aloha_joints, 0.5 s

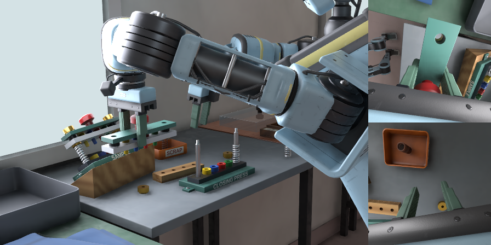R joints 122 38 -87 84 -98 85 -134, 632 -234 103, 19 1 -98, -1 -100 -1, 44. L joints 151 40 -116 97 113 -81 129, 532 222 171, -1 -2 -100, 98 -19 -1, 40. Torso joints 338. Base. Camera -260 1271 518, 52 -82 -23, -85 -53 -2
[2.642, 0.694, -2.028, 1.699, 1.967, -1.417, 2.257, 0.36, 2.128, 0.670, -1.523, 1.467, -1.705, 1.476, -2.334, 0.40, 0.338, 0.000, 0.000, 0.000]

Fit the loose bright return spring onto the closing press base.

[2.651, 0.697, -2.023, 1.699, 1.974, -1.424, 2.256, 0.27, 2.153, 0.976, -1.518, 1.887, -1.608, 1.570, -2.223, 0.40, 0.336, 0.000, 0.000, 0.000]
